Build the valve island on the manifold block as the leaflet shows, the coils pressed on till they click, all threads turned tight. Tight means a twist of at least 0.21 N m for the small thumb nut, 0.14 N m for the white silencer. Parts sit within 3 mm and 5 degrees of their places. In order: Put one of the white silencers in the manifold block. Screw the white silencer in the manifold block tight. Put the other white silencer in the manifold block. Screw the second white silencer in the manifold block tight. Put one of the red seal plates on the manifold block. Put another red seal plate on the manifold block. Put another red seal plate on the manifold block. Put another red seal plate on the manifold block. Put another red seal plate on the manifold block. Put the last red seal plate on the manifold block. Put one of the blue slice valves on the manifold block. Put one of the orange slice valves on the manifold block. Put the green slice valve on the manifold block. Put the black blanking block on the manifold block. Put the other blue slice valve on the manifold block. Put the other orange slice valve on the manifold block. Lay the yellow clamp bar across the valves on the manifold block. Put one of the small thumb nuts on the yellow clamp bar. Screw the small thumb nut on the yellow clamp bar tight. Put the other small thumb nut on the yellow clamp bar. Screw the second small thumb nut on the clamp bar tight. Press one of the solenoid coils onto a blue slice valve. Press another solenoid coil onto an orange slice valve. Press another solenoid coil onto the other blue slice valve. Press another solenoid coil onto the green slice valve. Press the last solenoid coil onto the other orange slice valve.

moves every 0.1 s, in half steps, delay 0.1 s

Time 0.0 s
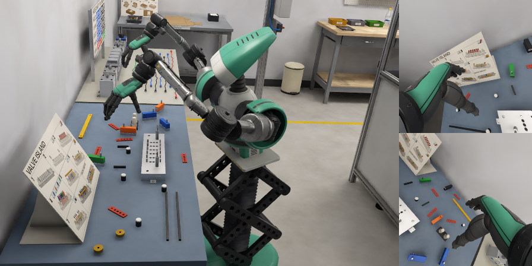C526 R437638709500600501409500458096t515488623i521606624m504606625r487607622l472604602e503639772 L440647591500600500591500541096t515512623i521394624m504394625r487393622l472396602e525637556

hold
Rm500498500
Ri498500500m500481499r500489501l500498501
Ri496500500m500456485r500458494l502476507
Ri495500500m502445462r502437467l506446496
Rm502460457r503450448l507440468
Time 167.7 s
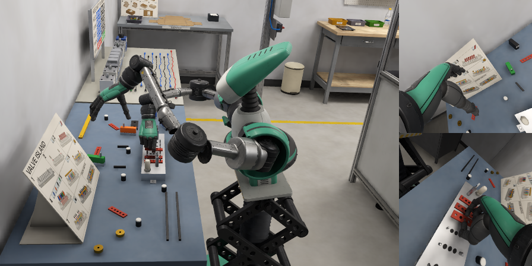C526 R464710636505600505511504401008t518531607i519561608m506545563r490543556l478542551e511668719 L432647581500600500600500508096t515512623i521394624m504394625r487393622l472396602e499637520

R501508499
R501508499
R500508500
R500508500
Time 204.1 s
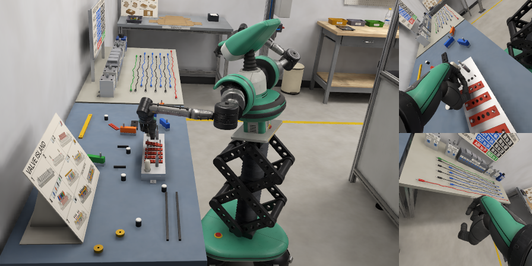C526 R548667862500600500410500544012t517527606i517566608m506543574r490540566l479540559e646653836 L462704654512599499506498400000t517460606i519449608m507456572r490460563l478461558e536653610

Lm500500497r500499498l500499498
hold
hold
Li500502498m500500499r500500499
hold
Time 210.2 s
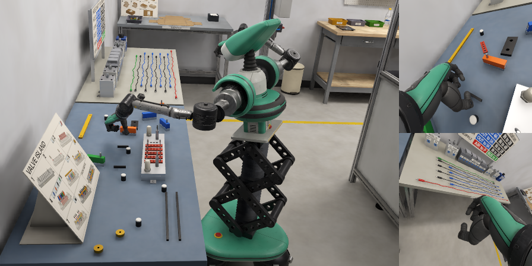C526 R548667862500600500410500544012t517527606i517566608m506543574r490540566l479540559e646653836 L422706667512598513586496449018t517476606i517430608m506457574r490460566l478461559e515657617

L455498573492434506500
L463498577490434505500
L467498581489434503500e425526559
L471500585489434503500
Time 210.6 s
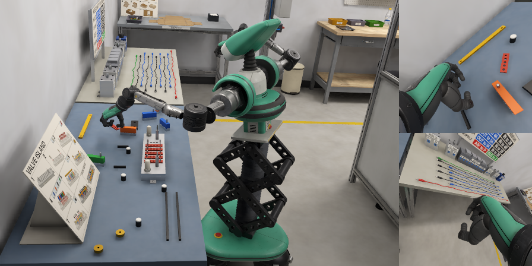C526 R548667862500600500410500544012t517527606i517566608m506543574r490540566l479540559e646653836 L413706681504599511600497495018t517476606i517430608m506457574r490460566l478461559e504662623

L479512589489436503500
L487534591489440501500
L493542585490446499500
L497542578491450498500
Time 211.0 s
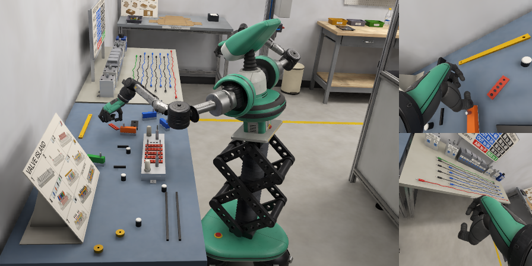C526 R548667862500600500410500544012t517527606i517566608m506543574r490540566l479540559e646653836 L408709699499600505592499540018t517476606i517430608m506457574r490460566l478461559e488668641

L500532562493462499500
L504522547496474499500
L503512524497486500500
L502506510500494500500
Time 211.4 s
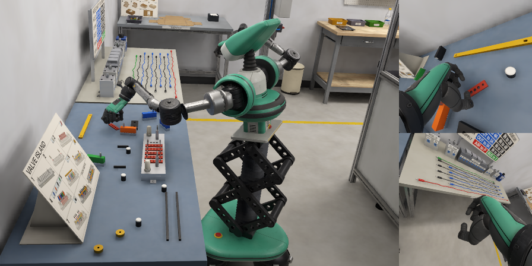C526 R548667862500600500410500544012t517527606i517566608m506543574r490540566l479540559e646653836 L408716712500600501577500564018t517476606i517430608m506457574r490460566l478461559e480673660

L500502500500498500500
L500500500
hold
hold
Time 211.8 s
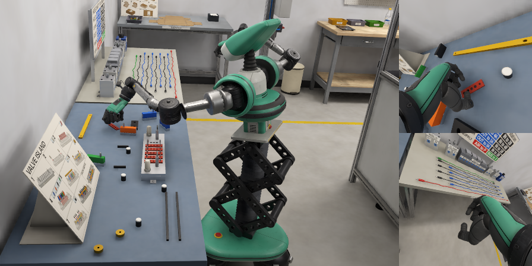C526 R548667862500600500410500544012t517527606i517566608m506543574r490540566l479540559e646653836 L408717714500600500575500567018t517476606i517430608m506457574r490460566l478461559e479673662

hold
L502512507500502500500
L503524511500504500500
L502528510
L500524503e499502501
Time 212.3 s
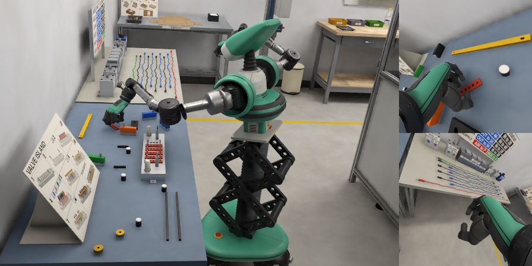C526 R548667862500600500410500544012t517527606i517566608m506543574r490540566l479540559e646653836 L408719715500600500575500566018t517476606i517430608m506457574r490460566l478461559e479674662

L500518500
L500512497
hold
hold
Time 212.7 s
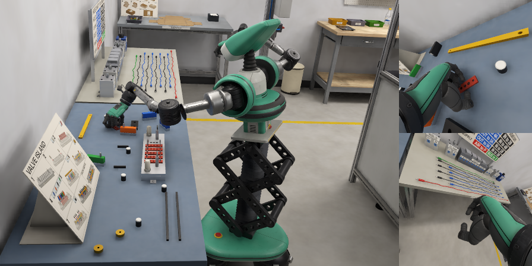C526 R548667862500600500410500544012t517527606i517566608m506543574r490540566l479540559e645653836 L408723715500600500576500565018t517476606i517430608m506457574r490460566l478461559e479675662

L500502500
Li499500500
hold
Li499499500
Lt501497500i500502501
Lt501495500i501504501
hold
Li500505500
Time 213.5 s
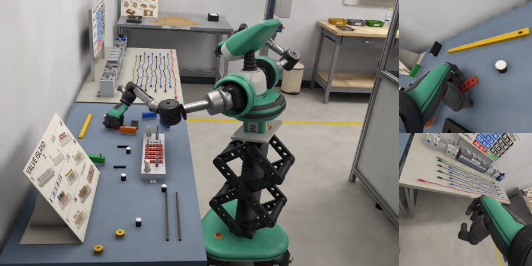C526 R548667862500600500410500544012t517527606i517566608m506543574r490540566l479540559e645653836 L408723715500600500576500565014t517474606i517432608m506457574r490460566l478461559e479675662

Lt500498500i500505500
Li500505500
Lt500498500i501505500
Lt500501500i500500501
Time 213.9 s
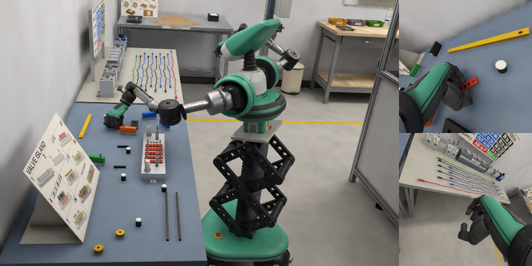C526 R548667862500600500410500544012t517527606i517566608m506543574r490540566l479540559e645653836 L408723715500600500576500565008t518470606i518438607m506457574r490460566l478461559e479675662

Lt500499499i500501499m500500499r500500499
Lt500497498i500503498m500500497r500500497l501500498
L500500500
L500492500t500497499i500504499m500500497r500500497l501500497
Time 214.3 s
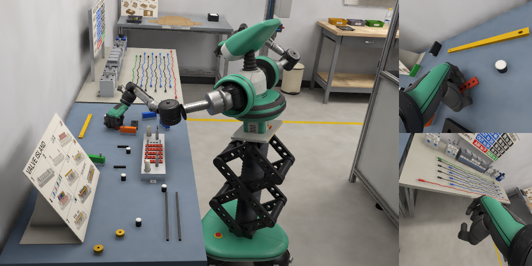C526 R548667862500600500410500544012t517527606i517566608m506543574r490540566l479540559e645653836 L408723715500600500576500565007t518470606i518439607m506457573r490460565l479461559e479675662

L500482500t500497499i501505499m500500497r500500497
L500472500t500496498i501506498m500500497r500500497l500500498
L500470500t500494498i501507497m500500497r500500497l500500498
L500474500
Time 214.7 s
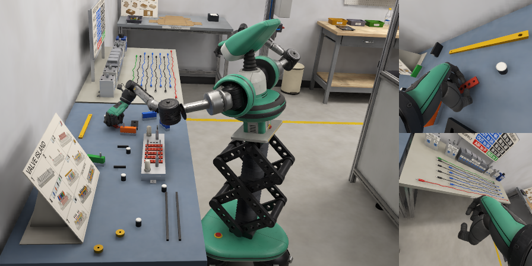C526 R548667862500600500410500544012t517527606i517566608m506543574r490540566l479540559e645653836 L408720715500600500576500565007t518469606i518438608m506457569r490460561l479461556e479674662

L500480500t500494497i501508496m500500497r500499497l500499498
L500488500
Lm500500497l500499498
Lm500499498r499499498l500499498
